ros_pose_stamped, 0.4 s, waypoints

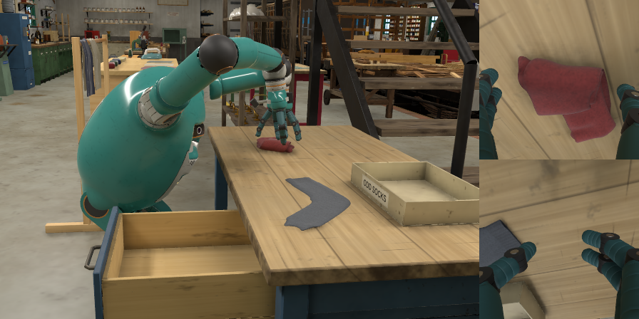R 448 -155 929, 16 4 -99, -11 99 3, 51, tips 0 -35 145, 12 33 146, -12 33 146. L 426 99 884, 0 0 -100, -98 21 0, 126, tips 0 75 146, 12 -74 147, -12 -74 146. Base. Camera 484 -1645 1240, -11 96 -25, 99 12 2
right_pose: {position: {x: 0.4478, y: -0.1553, z: 0.9293}, orientation: {x: -0.052, y: 0.995, z: 0.018, w: 0.083}}
right_gripper: {position: 0.0505}
right_thumb: {thumb_x: 0.0000, thumb_y: -0.0345, thumb_z: 0.1455}
right_index: {index_x: 0.0115, index_y: 0.0329, index_z: 0.1464}
right_middle: {middle_x: -0.0115, middle_y: 0.0333, middle_z: 0.1463}
left_pose: {position: {x: 0.4265, y: 0.0992, z: 0.8844}, orientation: {x: 0.629, y: -0.778, z: 0.000, w: 0.002}}
left_gripper: {position: 0.1261}
left_thumb: {thumb_x: 0.0000, thumb_y: 0.0750, thumb_z: 0.1456}
left_index: {index_x: 0.0115, index_y: -0.0741, index_z: 0.1466}
left_middle: {middle_x: -0.0115, middle_y: -0.0740, middle_z: 0.1465}
base: {forward: 0.0000, left: 0.0000, turn_left: 0.000}

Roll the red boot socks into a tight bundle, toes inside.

right_pose: {position: {x: 0.4477, y: -0.1544, z: 0.9290}, orientation: {x: -0.052, y: 0.995, z: 0.018, w: 0.082}}
right_gripper: {position: 0.0507}
right_thumb: {thumb_x: 0.0000, thumb_y: -0.0342, thumb_z: 0.1454}
right_index: {index_x: 0.0115, index_y: 0.0325, index_z: 0.1465}
right_middle: {middle_x: -0.0115, middle_y: 0.0338, middle_z: 0.1472}
left_pose: {position: {x: 0.4249, y: 0.0932, z: 0.8446}, orientation: {x: 0.629, y: -0.777, z: 0.000, w: 0.003}}
left_thumb: {thumb_x: 0.0000, thumb_y: 0.0746, thumb_z: 0.1452}
left_index: {index_x: 0.0115, index_y: -0.0736, index_z: 0.1464}
left_middle: {middle_x: -0.0115, middle_y: -0.0744, middle_z: 0.1465}
base: {forward: -0.0004, left: -0.0001, turn_left: 0.000}
